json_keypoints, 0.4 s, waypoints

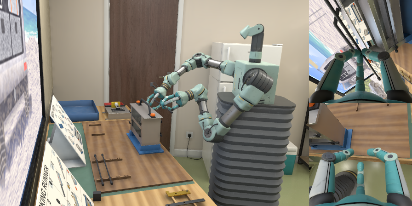R 621 -218 164, 50 50 -71, 6 -84 -54, 38, tips 0 -27 146, 23 14 146, -24 14 146. L 516 52 241, 87 39 -31, -28 -13 -95, 2, tips 0 12 147, 6 -5 146, -6 -5 146. Base. Camera 418 1550 611, 10 -97 -23, -99 -11 4
{"right": {"points": [560.5, -277.3, 249.0, 619.2, -193.4, 180.0, 622.8, -242.0, 148.4], "thumb": [0.0, -26.8, 146.2], "index": [23.4, 13.6, 146.1], "middle": [-23.6, 13.9, 146.5]}, "left": {"points": [412.1, 4.7, 278.3, 512.8, 50.1, 230.1, 519.1, 53.1, 251.3], "thumb": [0.0, 11.9, 146.6], "index": [5.9, -4.9, 145.9], "middle": [-5.9, -5.0, 146.3]}, "base": [0.0, 0.0, 0.000]}

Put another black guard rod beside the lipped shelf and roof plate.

{"right": {"points": [560.5, -277.1, 249.5, 618.8, -192.6, 180.7, 622.9, -242.0, 148.7], "thumb": [0.0, -26.1, 146.0], "index": [24.2, 13.4, 146.2], "middle": [-23.8, 14.6, 146.4]}, "left": {"points": [431.9, -4.6, 234.8, 532.8, 40.4, 186.9, 538.6, 43.2, 205.8], "thumb": [0.0, 1.4, 141.1], "index": [-4.6, 2.8, 138.1], "middle": [5.8, 3.9, 138.2]}, "base": [-0.9, 0.5, -0.001]}
